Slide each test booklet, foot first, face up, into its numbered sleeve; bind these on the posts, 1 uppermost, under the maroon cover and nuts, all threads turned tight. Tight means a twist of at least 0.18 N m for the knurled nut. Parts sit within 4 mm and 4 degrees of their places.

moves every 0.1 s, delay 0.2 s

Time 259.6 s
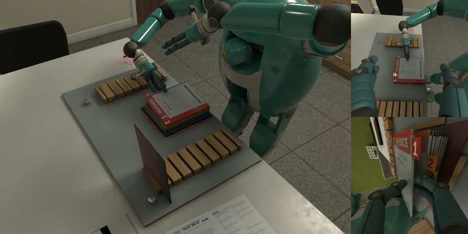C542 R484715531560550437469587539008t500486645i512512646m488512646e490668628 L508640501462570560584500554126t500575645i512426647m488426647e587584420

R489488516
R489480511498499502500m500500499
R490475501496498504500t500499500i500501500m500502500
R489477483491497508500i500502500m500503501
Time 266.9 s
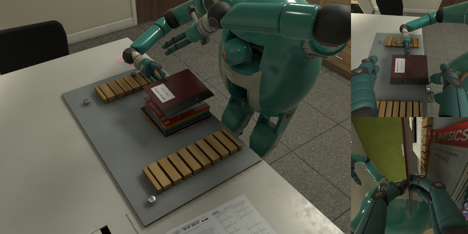C542 R487700530568506427498600506000t500492644i512506646m488506646e496678626 L508640501462570560584500554126t500575645i512426647m488426647e587584420

hold
hold
R500500500
hold
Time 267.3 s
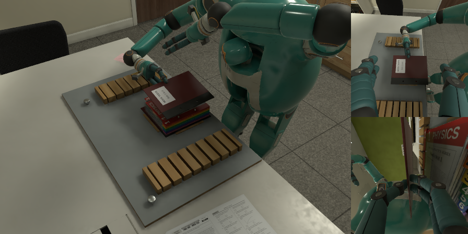C542 R487702530568505427499600506000t500492644i512506646m488506646e496679626 L508640501462570560584500554126t500575645i512426647m488426647e587584420

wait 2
R499501500500500500500
R499503500501500501500
R499505500502501502500
R499506500502501502500
R498507501502501502500
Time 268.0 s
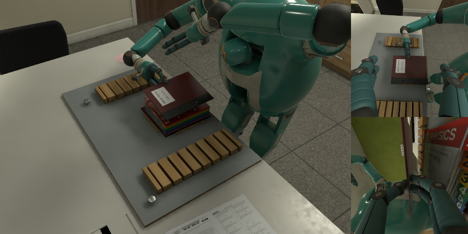C542 R487704530568507427498600507000t500492644i512506646m488506646e496679625 L508640501462570560584500554126t500575645i512426647m488426647e587584420

R498508501502501502500
R499509500502500502500
R500510500
R500509500
